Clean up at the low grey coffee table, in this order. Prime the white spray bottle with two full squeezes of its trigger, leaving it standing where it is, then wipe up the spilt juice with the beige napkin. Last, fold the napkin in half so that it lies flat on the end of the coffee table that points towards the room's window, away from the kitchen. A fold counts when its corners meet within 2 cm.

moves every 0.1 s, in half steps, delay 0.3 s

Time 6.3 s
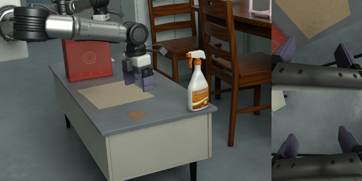C519 R494612581503600501557499418094e420547549 L453603758501600499469499405094e397573816

hold
B500497496
B500490485
B500481469
B500471454
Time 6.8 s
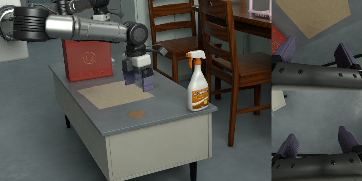C519 R494612580503600501556499417094e420547548 L454603758501600499468499405094e397573816

B502462442
B504456433
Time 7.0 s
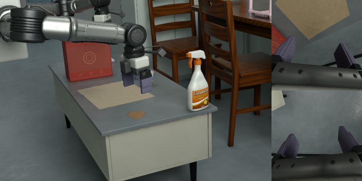C519 R491612574503600501553499415094e415547543 L457603752501600499465499406094e403573811

B506453427
B508453425
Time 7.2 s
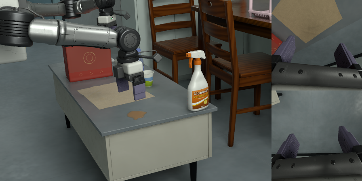C519 R484612555503600501546499411094e407547531 L465603736501600498458499409094e416573800

B510454427
B512458432
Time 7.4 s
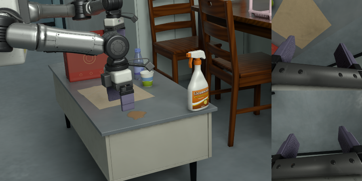C519 R475611532503600500537499407094e395547517 L475603714501600498448499414094e433573783

B513465441
B511472452
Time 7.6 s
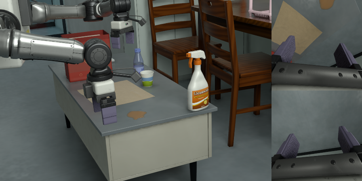C519 R463611511503600500527499404094e382547505 L483603692500600498439499421094e449573765

B508481467
B505491483
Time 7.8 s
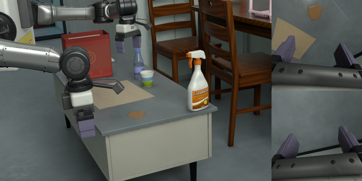C519 R453611494503600499518499402094e372547496 L489603672500600498432499426094e461573749

hold
hold
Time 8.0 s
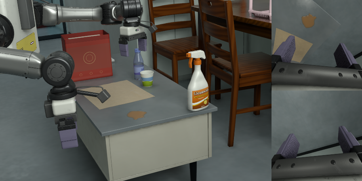C519 R447611484503600499512499401094e365547491 L492603661500600498429499430094e468573739

hold
hold
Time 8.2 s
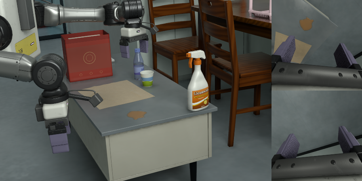C519 R445611484503600499512499401094e364547491 L492603660500600498428499431094e470573737

hold
hold
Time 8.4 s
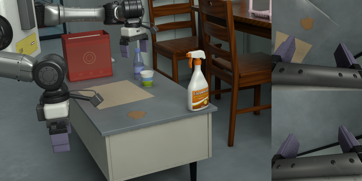C519 R445612485503600500512499401094e364547491 L492603661500600499428499431094e469573738

hold
hold
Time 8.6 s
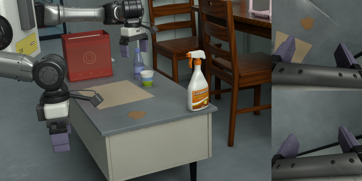C519 R445611484503600499512499401094e364547491 L492603660500600498428499431094e469573738

hold
hold
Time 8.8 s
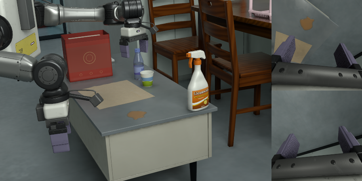C519 R445612484503600499512499401094e364547491 L492603660500600498428499431094e469573738

L507504504498500493488
L515508513496500486500
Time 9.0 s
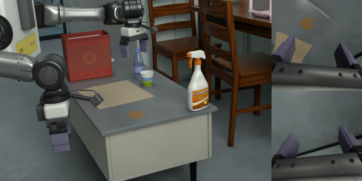C519 R445612485503600499512499401094e364547491 L492603661500600498428499431094e469573738

L526514525493498478500
L535518533489498470500
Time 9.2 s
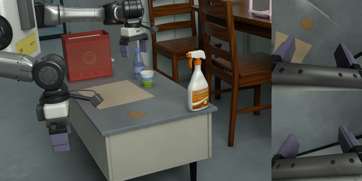C519 R445611484503600499512499401094e364547491 L493603661503600497428501431094e469573738

L540520536487498466500
L540520536487498463500
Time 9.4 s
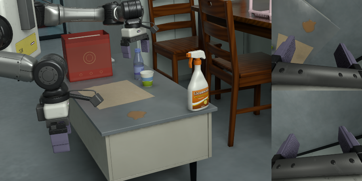C519 R445611484503600499512499401094e364547491 L495604663509599495428504430094e467574742

L543520536486496464500
L544522535484496466500
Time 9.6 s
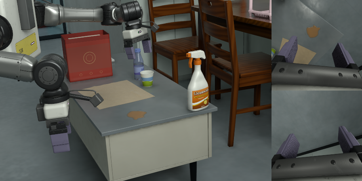C519 R445612484503600499512499401094e364547491 L499607666521597491430509429082e464576747

L546520536482496466500
L546520536480496468500
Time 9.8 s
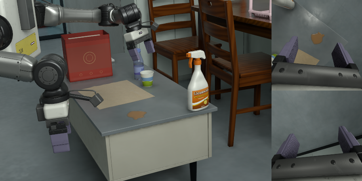C519 R445612484503600499512499401094e364547491 L504609670534593487432515428082e460577752

L546520536479496469500
L547522534476496469500
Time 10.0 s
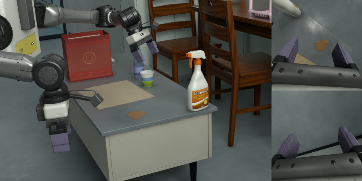C519 R445612484503600499512499401094e364547491 L508611674545587482435518426082e456580757

L550522534472498471500
L551522536471500473500
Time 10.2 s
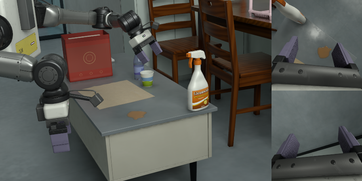C519 R445612484503600499512499401094e364547491 L513613678555580476438520424082e452582762

L552520534471504475500
L551520530471506475500
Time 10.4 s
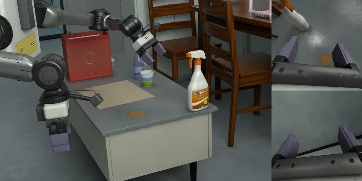C519 R445612484503600499512499401094e364547491 L518615681563571469441519421082e447585765

L550518527470508477500
L547520524469510481500
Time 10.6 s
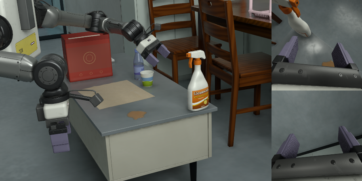C519 R445612484503600499512499401094e364547491 L523617685569562462442516420082e443587768

L547518524469512481500e496502502
L547518524470514480500e510488498
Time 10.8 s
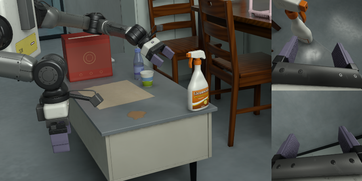C519 R445612484503600499512499401094e364547491 L529620688572552454440512421082e441589769

L547514522470516480500
L546514520471518481500
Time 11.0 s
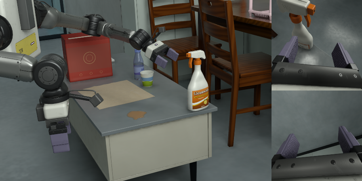C519 R445611484503600499512499401094e364547491 L534622690573541445438507422082e440590770

L544512522473518480500
L541512519474518481500
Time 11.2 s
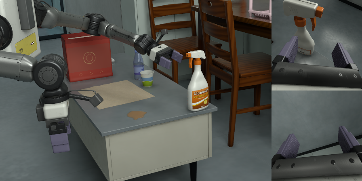C519 R445612484503600499512499401094e364548491 L538624693572530438434504425082e442587769

L531512513480516486500
L519508508487512491500
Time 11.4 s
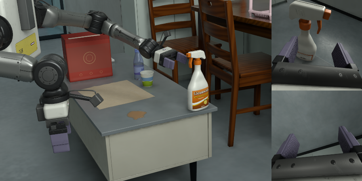C519 R445612484503600499512499401094e364548491 L543625695570518431429502429082e447585766

L509504505
L503500503497500497500
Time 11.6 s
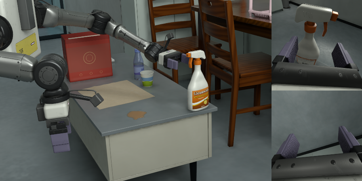C519 R445611484503600499512499401094e364548491 L547626697566509425425500434082e450585762

hold
L500500500500500500500
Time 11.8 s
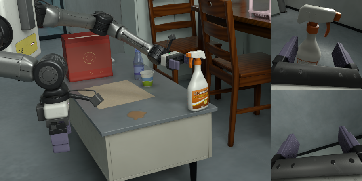C519 R445611484503600499512499401094e364548491 L548627697564506423423500436082e451586761

hold
hold
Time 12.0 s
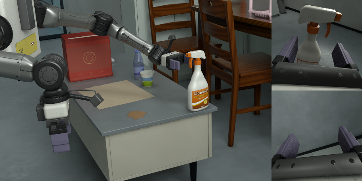C519 R445612484503600499512499401094e364548491 L548626698565505424424500435082e451587761

L509504489500502500500
L518508476500506500500
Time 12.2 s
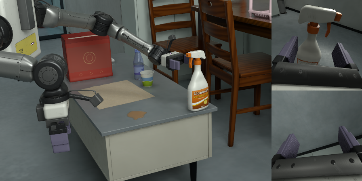C519 R445612484503600499512499401094e364548491 L548627697564505424423500436082e451586761

L530510462500508500500
L536510454500508500500
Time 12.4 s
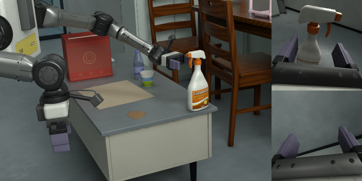C519 R445612484503600499512499401094e364548491 L549627697564505423423500436082e452587760

L536506452
L533504455
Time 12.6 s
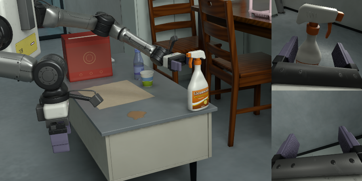C519 R445612485503600499512499401094e364548491 L551628693562505421421500438082e455587755

L527502465
L520500473500500500460
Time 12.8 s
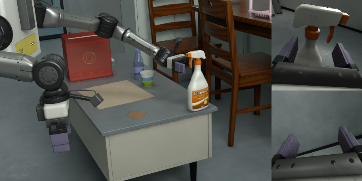C519 R445611484503600499512499401094e364548491 L555629688560505420420500440082e459588749

L512500486
L505500497
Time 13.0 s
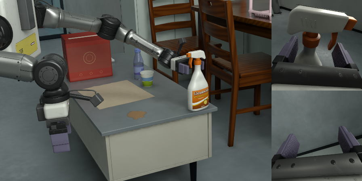C519 R445612484503600499512499401094e364548491 L559629684560505420420500440082e462589745

L505500504
L505500504
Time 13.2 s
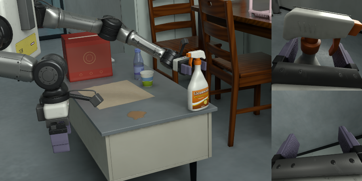C519 R445612484503600499512499401094e364548491 L560629682560505420420500440080e463590742

L506500505
L504500501
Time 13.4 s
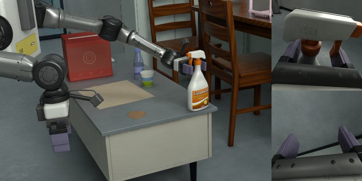C519 R445612484503600499512499401094e364548491 L560629682560505420420500440062e463590742

L503498500
hold
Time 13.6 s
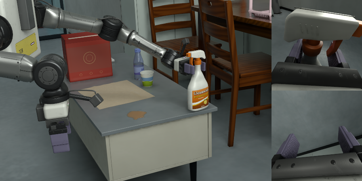C519 R445612485503600499512499401094e364548491 L561629683560505420420501440050e463590742

hold
hold
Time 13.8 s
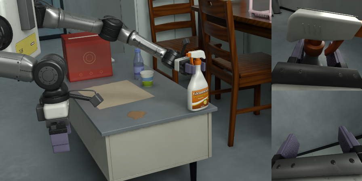C519 R445612484503600499512499401094e364548491 L561629683560505420420500440050e464590741

hold
L502498501
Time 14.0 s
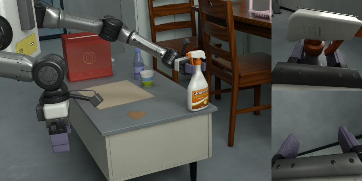C519 R445612484503600499512499401094e364548491 L561629683560505420420500440050e464590741

hold
hold
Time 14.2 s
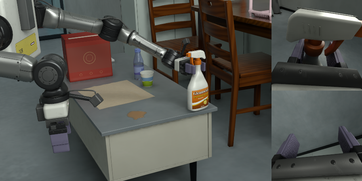C519 R445612484503600499512499401094e364548491 L561629683560505420420500440050e464590741

L500498500500500500520
hold
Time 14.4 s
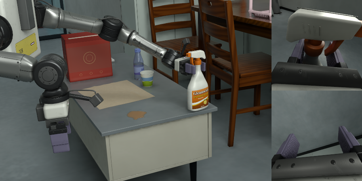C519 R445612484503600499512499401094e364548491 L561629683560505420420500440050e464590741

L498496499
L497496497
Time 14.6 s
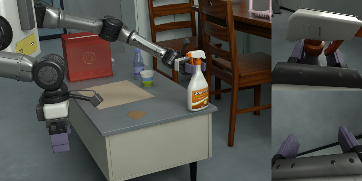C519 R445612484503600499512499401094e364548491 L561629683560505420420500440050e464590741

L495498496
L494502498500500500505
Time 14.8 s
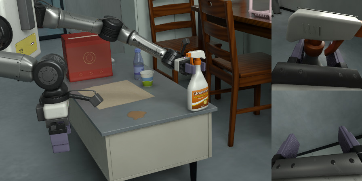C519 R445612484503600499512499401094e364548491 L561629683560505420420500440057e463590741

hold
L498502499500500500468
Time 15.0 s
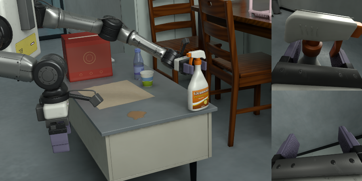C519 R445611484503600499512499401094e364548491 L560628683560505420420500440070e463590742

hold
L503500500
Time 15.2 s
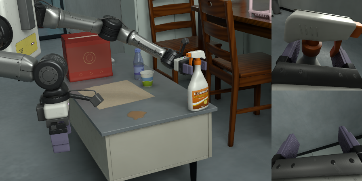C519 R445612484503600499512499401094e364548491 L560629683560505420420500440074e463590743

L503500503
L505500504
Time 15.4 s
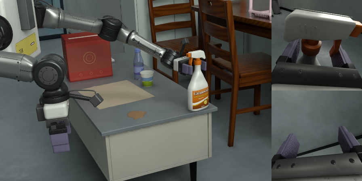C519 R445612484503600499512499401094e364548491 L560629682560505420420500440074e463590742

L505500504
L506500505
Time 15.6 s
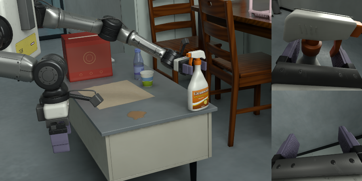C519 R445612484503600499512499401094e364548491 L560629683560505420420500440068e463590742

hold
hold
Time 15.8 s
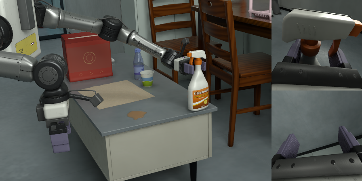C519 R445612484503600499512499401094e364548491 L561629683560505420420501440054e463590742

hold
R500504518501496498460 L501498498499500502532
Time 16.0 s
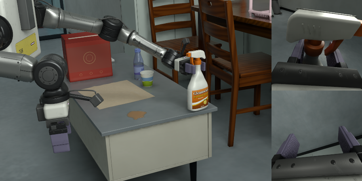C519 R445612484503600499512499401094e364548491 L561629683560505420420501440050e464590741

R501510543501492498460
R502518572504484498460 L497498497
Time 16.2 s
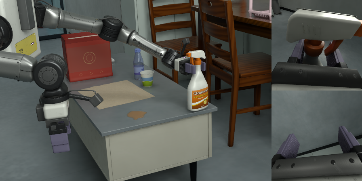C519 R445612484503600499512499401094e364548491 L561629683560505420420501440050e464590741

R501524595505480497500 L494498498
R500526605507478495460 L494498498
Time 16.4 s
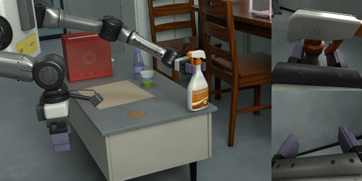C519 R445612488504600500514499401094e364547491 L561629683560505420420501440050e464590741

R500528608508478496460 L496500499
R502528609508478496460 L498500499
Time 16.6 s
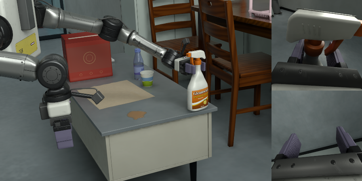C519 R445615498505600502522501402076e364548491 L560629683560505420420501440064e463590742

R503526610507476495464 L497500500
R501526611507476495500 L491500511
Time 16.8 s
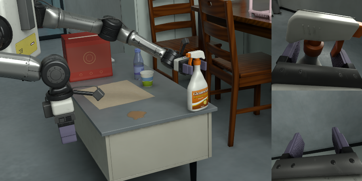C519 R445618509506600505529503404058e365552490 L560629683560505420420500440082e463590742

R501528611508476496500 L481502526
R499528612508478496500 L466502547
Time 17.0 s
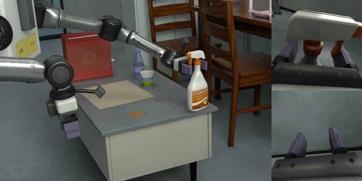C519 R445620520507599507537504407054e366561490 L560628682560505420420500440082e463590743

R501528613507478495500 L454504561503500503460
R501528613507476495500 L443514570511500509460e458470572
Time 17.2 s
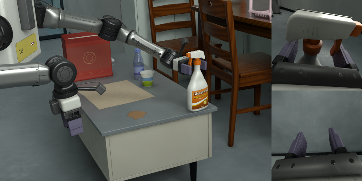C519 R445623531508599511545506411054e369574490 L558629685560505420420500440082e461590745

R499528612507476495500 L439524569520500514460e460458569
R500526608508478496500 L436530569524500518460e457452566
